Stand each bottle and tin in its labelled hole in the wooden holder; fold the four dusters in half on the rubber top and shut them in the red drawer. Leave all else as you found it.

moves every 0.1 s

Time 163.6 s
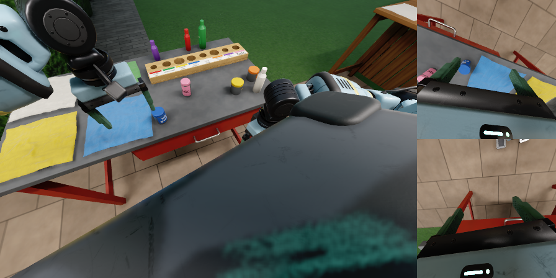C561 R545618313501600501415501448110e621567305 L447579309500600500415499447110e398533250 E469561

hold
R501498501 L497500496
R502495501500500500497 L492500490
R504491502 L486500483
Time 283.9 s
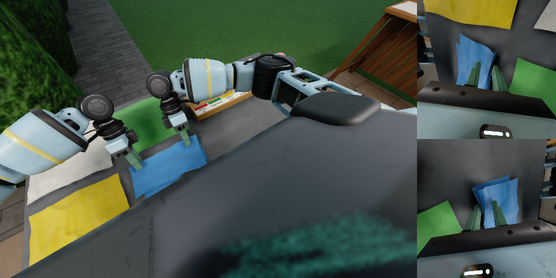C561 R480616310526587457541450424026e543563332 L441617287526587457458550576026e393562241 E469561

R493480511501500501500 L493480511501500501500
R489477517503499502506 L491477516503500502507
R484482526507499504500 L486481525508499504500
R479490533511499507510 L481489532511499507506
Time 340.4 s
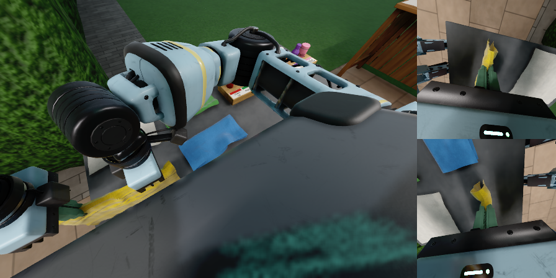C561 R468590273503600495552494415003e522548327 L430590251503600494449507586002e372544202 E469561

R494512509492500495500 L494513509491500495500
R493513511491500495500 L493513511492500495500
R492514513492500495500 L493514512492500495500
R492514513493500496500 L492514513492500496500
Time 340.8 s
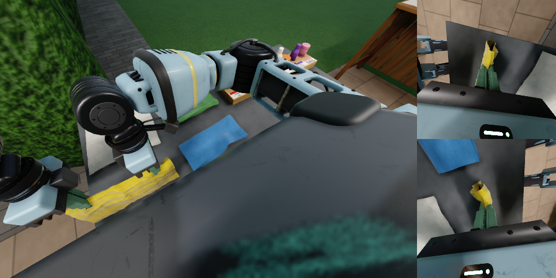C561 R465594277510598483551481416003e524554327 L428595255510598483450520584002e373548206 E469561

R492514513493500496500 L492514513493500496500
R492513513493500496500 L492513513493500496500
R492513513493500496500 L492513513493500496500
R492515513494500496500 L492514513494500496500
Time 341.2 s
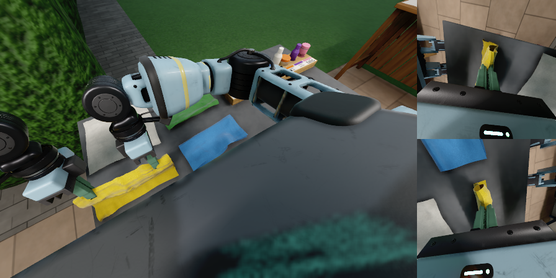C561 R461601283517594471549467419003e524558326 L424602262518594470452535580002e375551211 E469561

R493515512494500496500 L493515512494500497500
R493515512494500497500 L493516512494500497500
R492515512494501497500 L493516512494500496500
R492515512495500497500 L493515512495500496500
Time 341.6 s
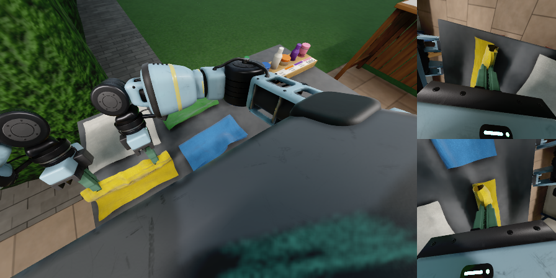C561 R458608289522590462547456423003e522562324 L420609267523589461454545577002e377555217 E469561

R493516512495500497500 L493515512495500497500e507505514
R493516511495500497500 L493515511495500497500e507504515
R494514510496500497500 L494514510496500498500
R495512508497500498500 L495512508497500499500
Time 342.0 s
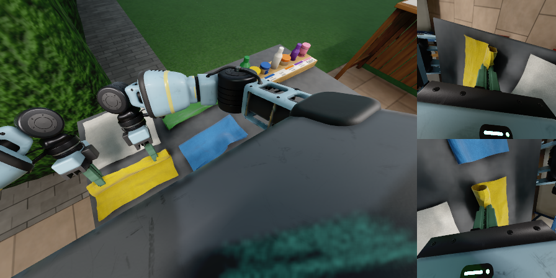C561 R455614293526586456545449427003e518565321 L418614271527585455456552573002e380558223 E469561

R496509506 L496509506498500499500
R498506504499500499500 L498507504499500499500
R499503502
hold
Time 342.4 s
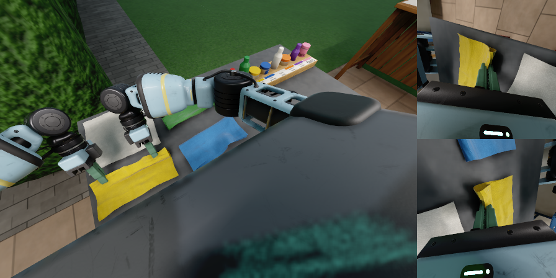C561 R454617295528584453544446428003e516566319 L417618274528584453457555572002e382559225 E469561

hold
hold
R500500500500500500524 L500500500499500500524
hold
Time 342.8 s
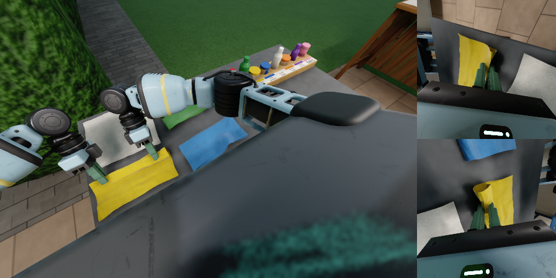C561 R454617295528584454544446428010e516566319 L416618274528584453457555572007e382559225 E469561

L500500500500500500500
hold
R499496502 L499496502
R497490505 L497490505
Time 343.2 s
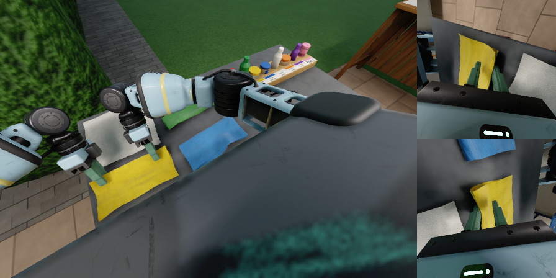C561 R454616296528584454543446428027e516566319 L416617274528584453457555572026e382559226 E469561

R494483510501500501500 L494483510501500500500e500487506
R490478515503500502500 L490478516503500501500e500478509
R486481523507500504507 L486481524507500504507e502479511
R481490531511500507500 L481489532511500507500e503484509
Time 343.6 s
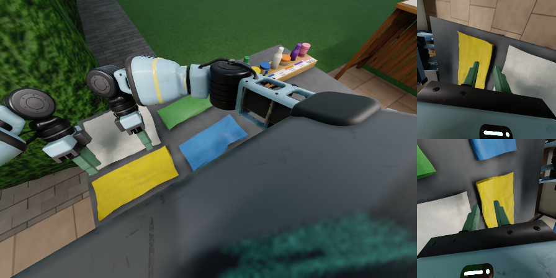C561 R449608304524589460546454424034e513559319 L411609283524588459455548575033e382552229 E469561

R478496535514500508506 L478496536514500509506
R477498535515500509500e492483498 L477498537515500509500
R477498534515500509506e493485497 L477498536515500509505
R477498536516500509500e493488496 L477498537516499509500
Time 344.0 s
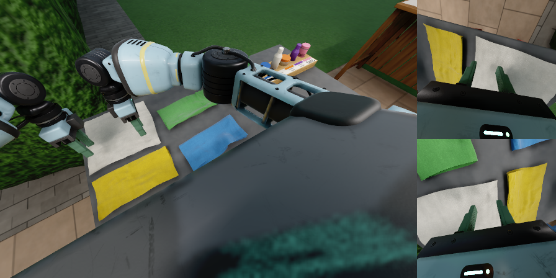C561 R438607319511598481550478417045e509552318 L401608299512597480450523583044e384548233 E469561

R479498532514500509504e494490497 L479498534514499508504
R482498528512500508500 L482498529512500507500
R485498522510500506500 L486498523510500506500
R490500515507500504500 L490499516507500505500
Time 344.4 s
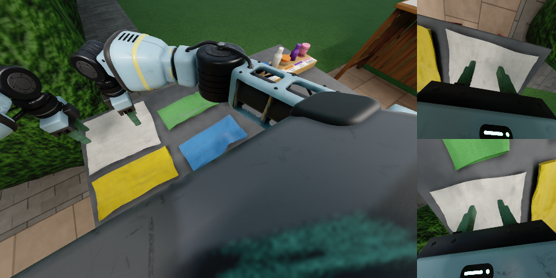C561 R431607331501600497552497414049e506549316 L393607311502600497448504585048e385547235 E469561

R494499510504500503500 L494499510505500503500
R497500505502500501500
R499500501 L500500501500500500503
R500500499 L500500500500500500500
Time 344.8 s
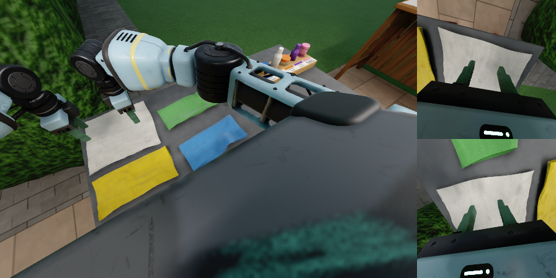C561 R430607333500600500552500415049e505549316 L392607313500600499448501586051e386547236 E469561

hold
hold
hold
R500505500 L500505501
R500510500500501500500 L500511502500501500500
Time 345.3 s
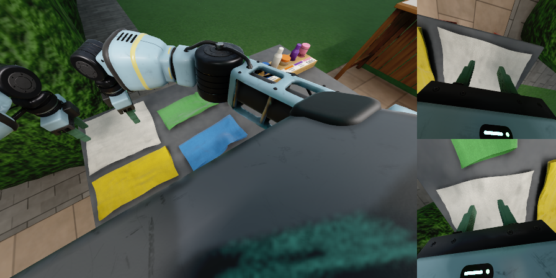C561 R430607333500600500552500414049e506549316 L392607313500600500448500586051e386547236 E469561

R500517501500502500500 L499517503500502500500
R500520502500502500500 L499520504500502500500
R500521501500502500500 L499521503500502500500
R500518500 L500519502
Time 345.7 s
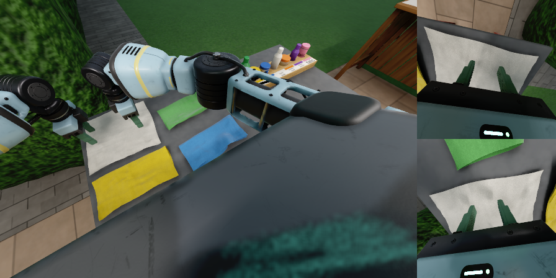C561 R430614333500600500550500413049e505553314 L392615314500600499450501587051e388551238 E469561

R500514500 L500515501
R500510500 L500511500
R500506500
L500501500
